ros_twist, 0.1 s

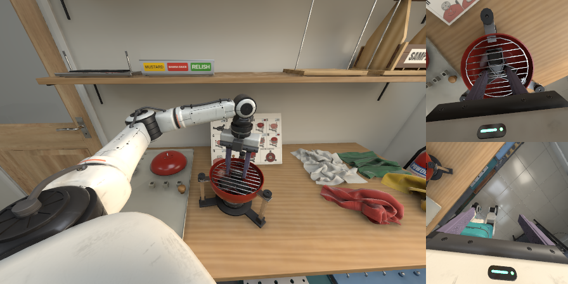R 336 -161 1258, 0 0 -100, 0 -100 0, 128. L 468 334 1011, 0 1 -100, 49 -87 -1, 53. Base. Head 50 30. Camera 128 69 1387, 56 66 -50, 77 -64 0

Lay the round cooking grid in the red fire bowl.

right_twist: {linear: {x: 0.000, y: 0.000, z: 0.000}, angular: {x: 0.00, y: 0.00, z: 0.00}}
right_gripper: {position: 0.128}
left_twist: {linear: {x: 0.000, y: 0.001, z: -0.006}, angular: {x: 0.00, y: 0.00, z: 0.00}}
left_gripper: {position: 0.043}
cmd_vel: {linear: {x: 0.000, y: 0.000}, angular: {z: 0.00}}
head: {pan: 0.00, tilt: 0.00}
